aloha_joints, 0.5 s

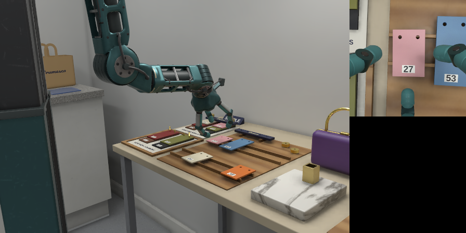R joints -19 -2 87 56 -51 83, 439 214 873, 40 24 -88, -5 -96 -28, 70, tips 0 -43 152, 38 22 153, -37 21 152. Torso joints 825. Base. Camera 4 -830 1193, 26 93 -24, 96 -28 -4
[-0.331, -0.042, 1.517, 0.978, -0.896, 1.443, 0.47, 0.000, -0.043, 0.152, 0.038, 0.022, 0.153, -0.037, 0.021, 0.152, 0.825, 0.000, 0.000, 0.000]

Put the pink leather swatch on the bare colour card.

[-0.356, 0.060, 1.442, 0.832, -0.988, 1.641, 0.47, 0.000, -0.043, 0.152, 0.038, 0.022, 0.153, -0.036, 0.021, 0.152, 0.825, 0.000, 0.000, 0.000]
